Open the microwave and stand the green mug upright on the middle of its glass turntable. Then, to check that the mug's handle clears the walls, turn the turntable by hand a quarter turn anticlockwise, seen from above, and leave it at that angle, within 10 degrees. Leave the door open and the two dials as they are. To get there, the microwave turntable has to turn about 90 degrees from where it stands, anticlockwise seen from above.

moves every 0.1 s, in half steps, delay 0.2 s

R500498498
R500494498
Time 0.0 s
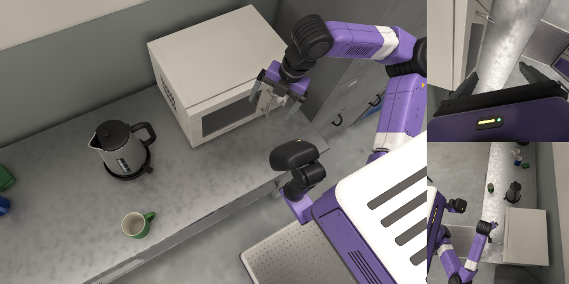C565 R548686361484599495587512452110e638647374

R502488498e500490500
R502478500e502480500
R500468500e500470500
R500460498e500462500
R500452498e500456500
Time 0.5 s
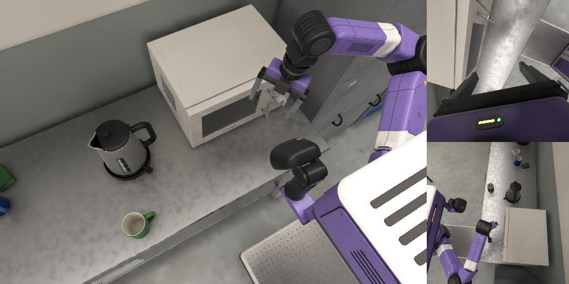C565 R548682361484599495587512452110e638643374

R502446498e498452498
R500450498e500456498
R500460500e500462500
R500462500e500464502
R500454498e500458500
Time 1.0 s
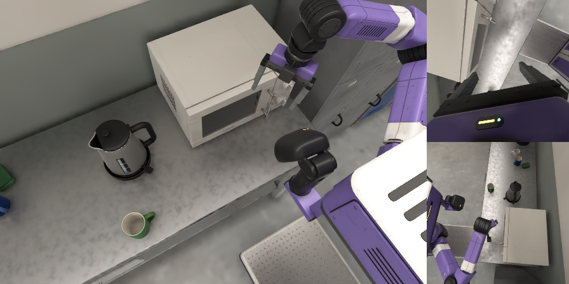C565 R548669361484599495587512452110e638631374

R500456498e500458500
R500458498e500460500
R502460500e500462500
R502460500e500462500
R500458498e500460500
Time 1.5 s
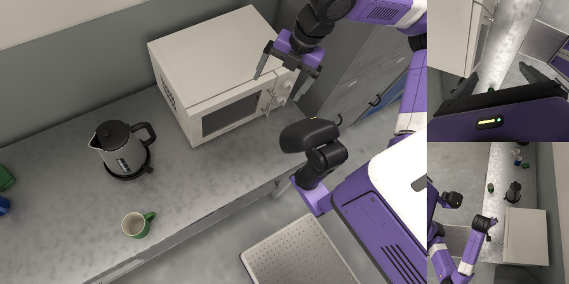C565 R548658361484599495587512452110e638620374

R500458498e500460500
R500458498e500460500
R500458498e500460500
R500460498e500462500
R502462500e500464500
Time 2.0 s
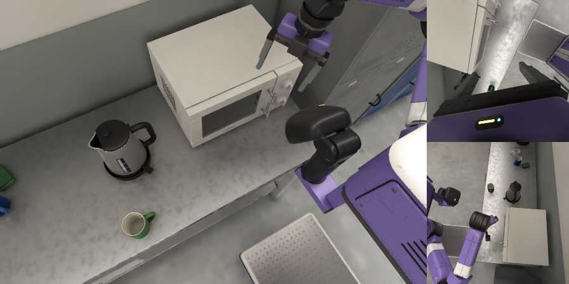C565 R548647361484599495587512452110e638609374

R502462500e500464500
R500462498e500462500
R500458498e500462500
R500460498e500462500
R500460498e500462500
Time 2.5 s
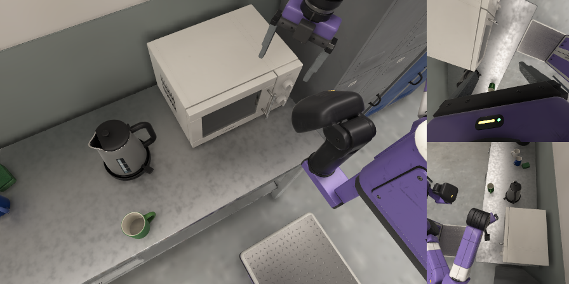C565 R548638361484599495587512452110e638601374

R502464498e500464502
R502470498e502466502
R500480500e502478502
hold
R502496498
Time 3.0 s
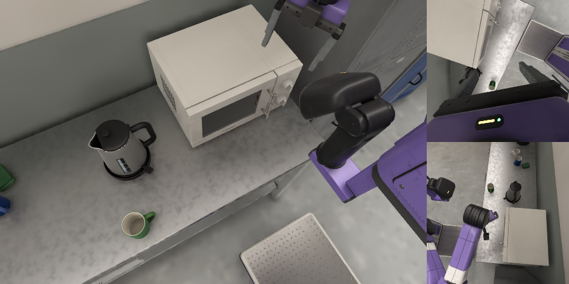C565 R548629361484599495587512452110e638590374

hold
hold
R500496498
R499494496
R502480488507494507500
R504462477512484514500
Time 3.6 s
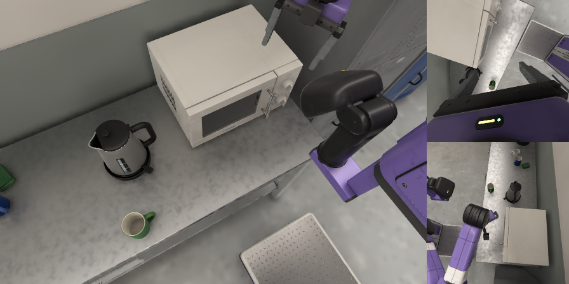C565 R548628361484599495587512452110e638589374

R510444464520474523500
R515436455527468530500
R523436456532464533500
R528442463532462533500
R534454474532462535500
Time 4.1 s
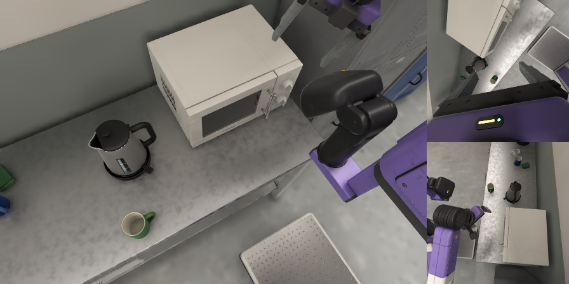C565 R551614351461592509589540480110e649591371

R540466483534464537500
R545480503533466539500
R550494520529468540500
R549516541523476541500e563688451
R546532555519486541500e571690413
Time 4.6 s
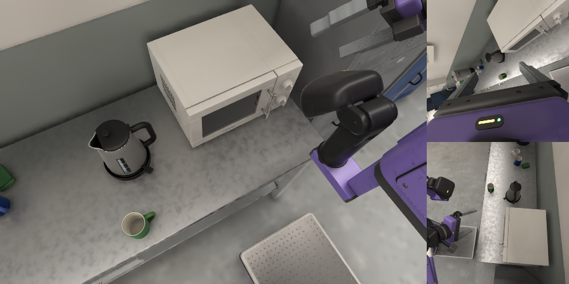C565 R563607350427567516568569525110e664622368

R541550562512496538500e562682386
R533566567506502536500e543668369
R530576570499510533500e502660378
R525584569494518527500e457658398
R523592565491526522500e430642408
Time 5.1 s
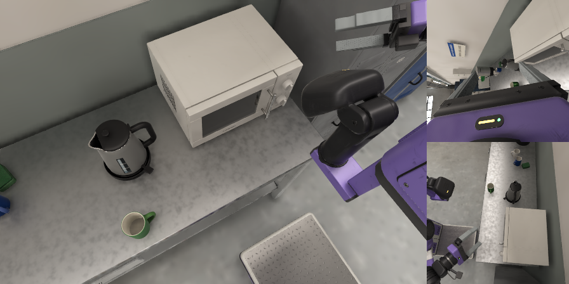C565 R573620366409537518541584535110e677663345

R523596563488530516500e418624410
R524600559484534511500
R523604555481536507497
R524608549478536504500
R523612543476536500492
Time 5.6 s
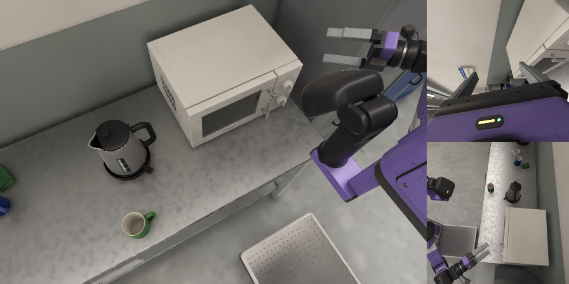C565 R579646383411523539531594516110e658701318

R522614535475536496500
R521616527476536492494
R517620515476534488500
R511622506475532484495e341506457
R506622497476528478500e347490458
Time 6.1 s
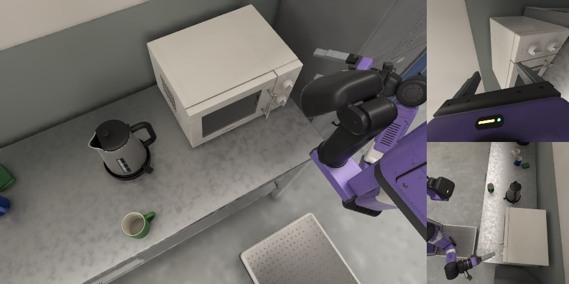C565 R585678394428534560532593485096e622717300

R500622486479522471494e366480451
R490618473481514461500e390474437
R480612463486504450495e412470423
R474596456493492444500e437470415
R472576452498482441494
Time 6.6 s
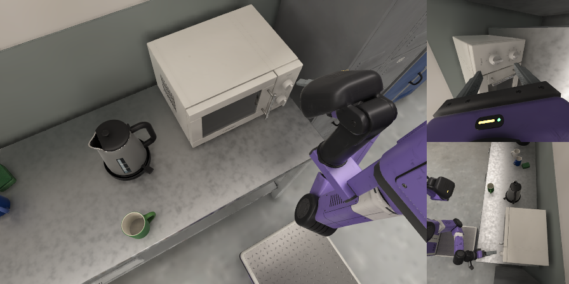C565 R583714389456564563554575461080e578712281

R470556454505474442500
R471540460509470446495
R472530466510466450500
R469524471513462453494e519486442
R468522477515460457500e526488447
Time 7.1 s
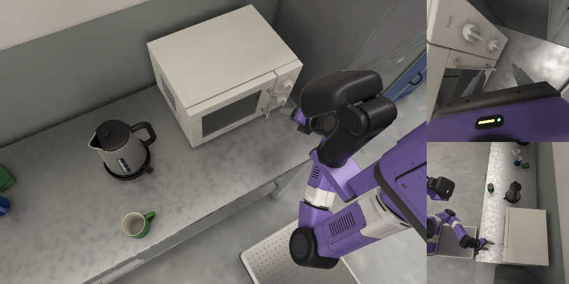C565 R576729378477577560589542480069e574707262

R469520483516458459495e536496458
R470528491515456465500e544502472
R471538499514454471494e546508486
R483542509510464484500
R497540517506478497500
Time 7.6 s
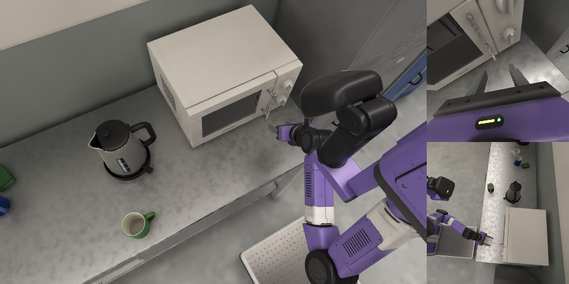C565 R566738374481576563596502527052e585706248

R504524513502490502500
hold
R500498500
hold
hold
hold
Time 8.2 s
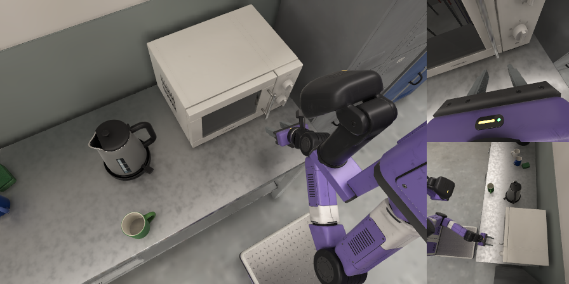C565 R566744376476574562593500537052e590708250

hold
hold
R502496500
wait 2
R493498521496500499500
R487498543493500497500
R482498562491500497500
R477498571492500499500
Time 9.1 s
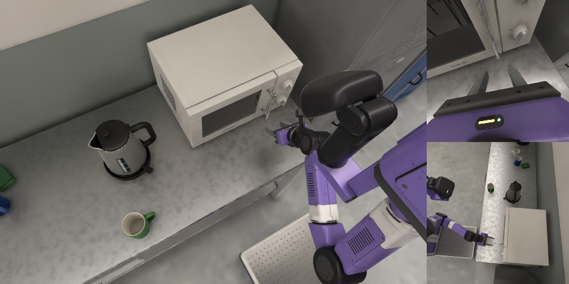C565 R565743379476576561593500537052e591711257

R480498564496498499500
R485498545498498498500
R492496524
hold
hold
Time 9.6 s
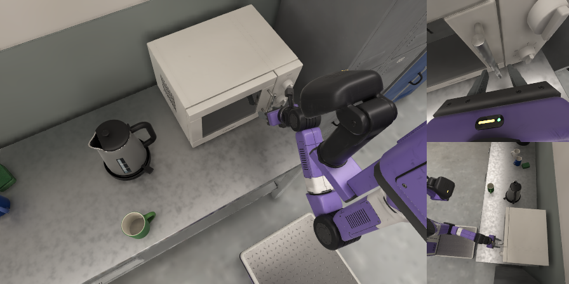C565 R560743395478579557593499537052e598717279

R500498498500500502460
R500498500500500500460
R502498500500500500460
R502498500500500500471
hold
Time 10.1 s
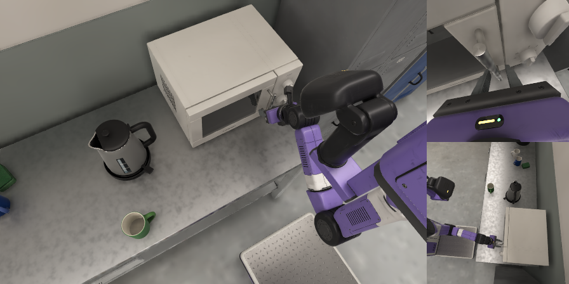C565 R559743395477579557593500537018e598717279

hold
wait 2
R505498483500504500500
R513498466500508500500e471488448
R519498442500510500500e458480420
R521498428500510500500e458472406
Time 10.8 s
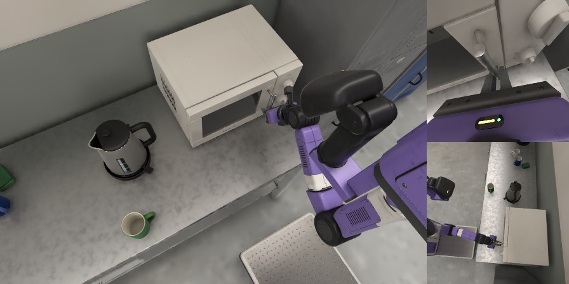C565 R560743394478579557593500536012e597717278

R518498414500512500500e462460393
R516498402500514500500e466446382
R509498395498516500500e472434377
R503498394498516500500e479424382
R495498393500514500500e483414385
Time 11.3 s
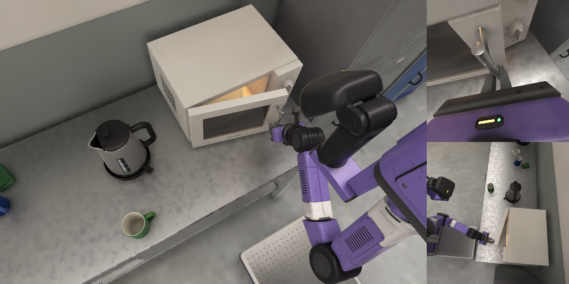C565 R565743371486579560598500522012e585703243

R489498394500512500500e486406391
R481498396498512500500
R473498399498512500500
R465498400498510500500
R460498403498508500500
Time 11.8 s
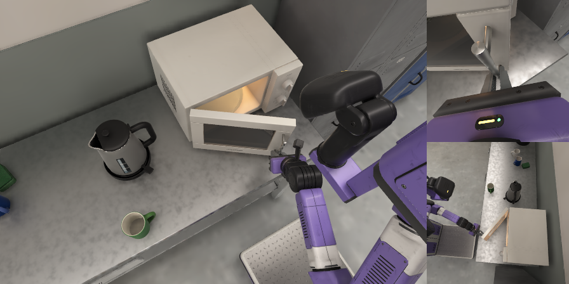C565 R563743342495579562600500508012e580676215

R452498407498508500500e487398456
R447498409498506500500e505422467
R439500415498504500500e518450475
R434500420500504500500e533480480
R427498427500504500500e541512489
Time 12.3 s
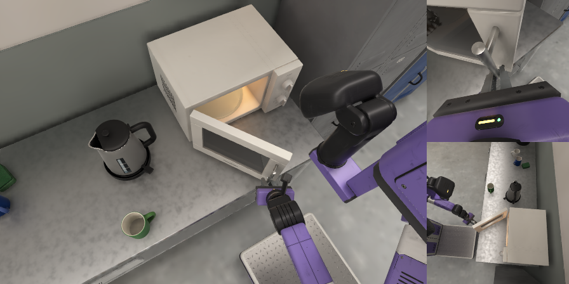C565 R551743319500579562600500499012e577652204

R424498431498504500500e545544501
R419500440498502500500e538564512
R420500446498502500500e522566521
R428500457e495542519
R438500468e478514514
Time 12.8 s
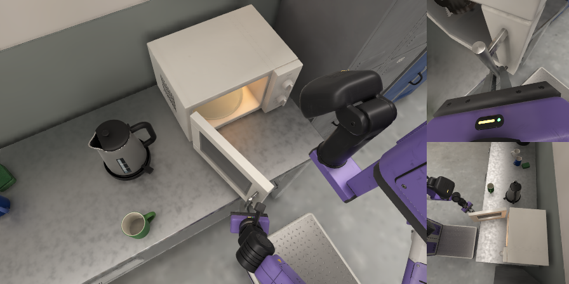C565 R529743297504579562600500494012e587660204

R452500478e475504510
R467500485e481500507
R485498492
R495498497500498500500
R502498500
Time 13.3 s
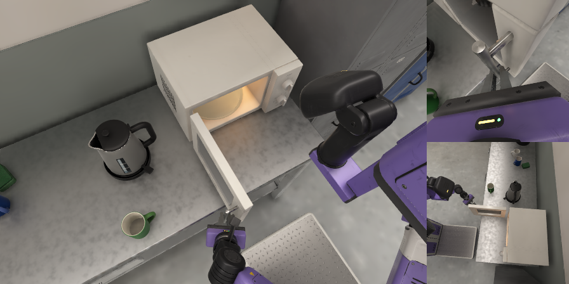C565 R515743290504579561600500493012e581662207

hold
R502498500500498500516
R502498500
hold
hold
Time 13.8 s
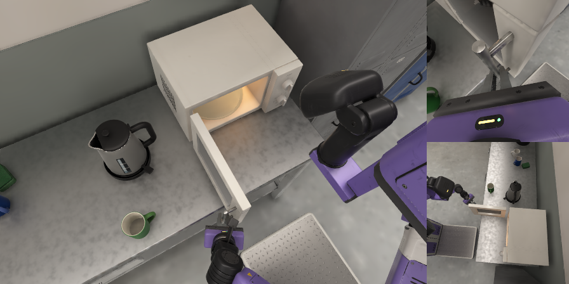C565 R514743290504579561600500493020e581662207

R502500498
R499500480
R495500458500498500500
R479502436504492501500
R462508427510486500508
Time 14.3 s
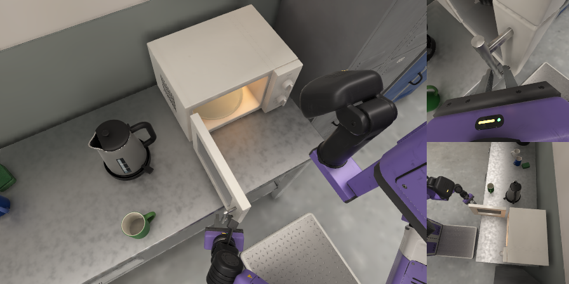C565 R514743287504579561600500494028e583662206

R439514435514480500500
R417516451514474502523e481530521
R403516467514470502500e466530528
R395512479512468502515e459530533
R393510487511466504500e455526536
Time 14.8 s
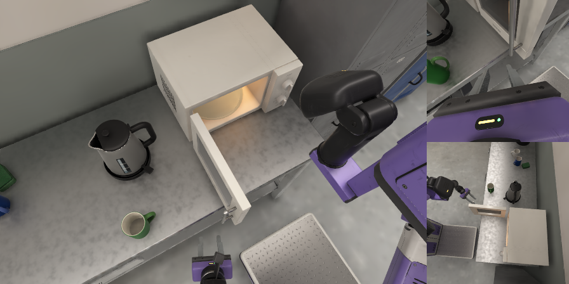C565 R498747270492571570599500512051e581670210

R392508494511466504513
R392508499509466505500
R395506503509466505508
R406504507509466507500
R419504511507468507503
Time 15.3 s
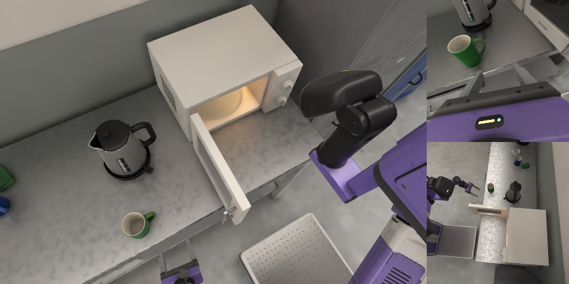C565 R468750267468563571591499541087e568676222

R439502510505474505500
R461500508503482504500
R481498505501490504500
hold
hold
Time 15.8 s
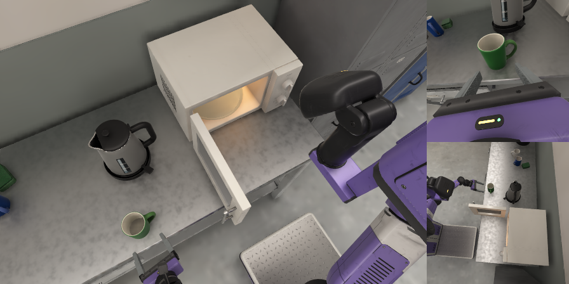C565 R451752269450557565580500561090e564680228

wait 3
R502496502
hold
R502496502
hold
hold
R492498511507500505500
R480502526514500510500
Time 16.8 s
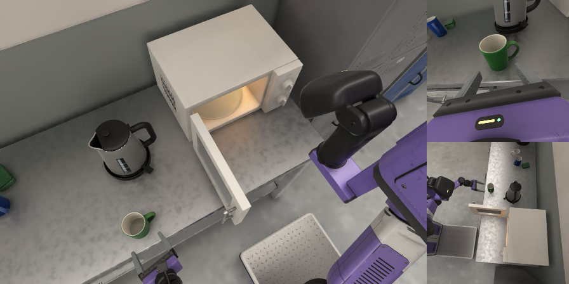C565 R451751269450557565579500561090e565680227

R471506543516500512500
R464508551516500512500
R469508546512500510500
R475506534
R480506528503500504500
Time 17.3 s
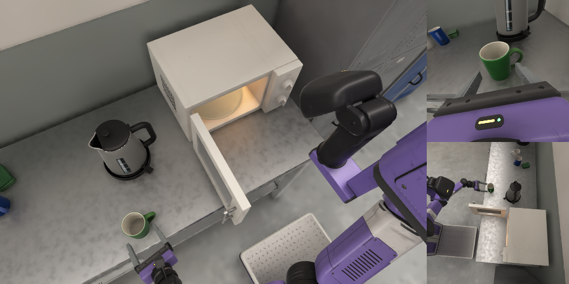C565 R444753279446544571579500561090e556685242

R480504528
R482504527
R484502523
R490502514
hold
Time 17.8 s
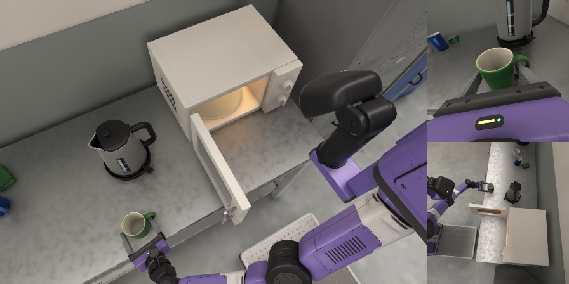C565 R438756286445541572580500561090e548684251

hold
R502496502500500500460
R502496502500500500460
R502496500500500500460
R502498500500498500460
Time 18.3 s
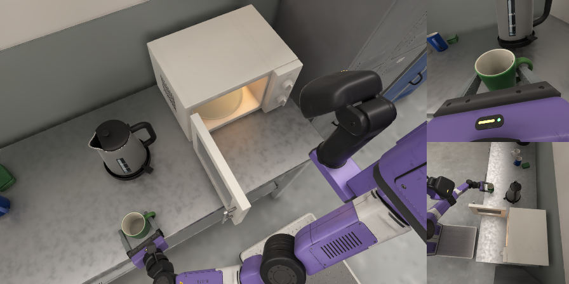C565 R437756288445541572579500561089e547683252

R502498500500498500490
R502498500500500500490
R502498500500500500490
hold
hold
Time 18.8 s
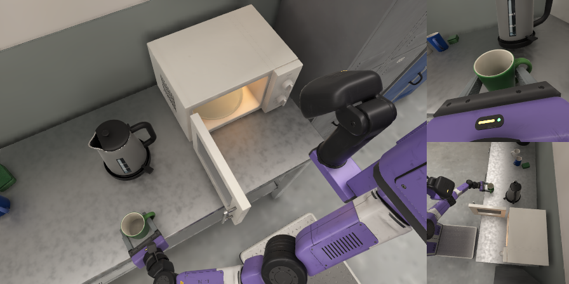C565 R437756288444541572579500561078e547684252

hold
hold
R504474497500502500500
R507450495500504500500
R521424480500510500500
R541416467500516500500e536476423
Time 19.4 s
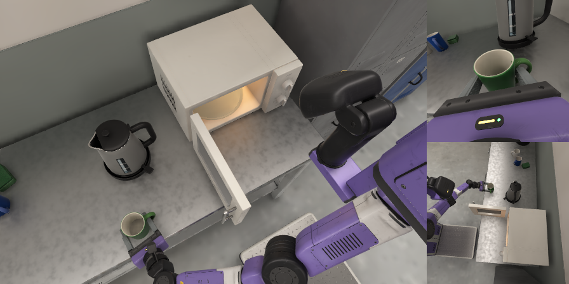C565 R437755287444542572579500561078e548684250

R565428453502520500500e544476424
R587450449502522500500e554488432
R600468453502518502500e569500440
R605476458502514502500
R608482466500510500500
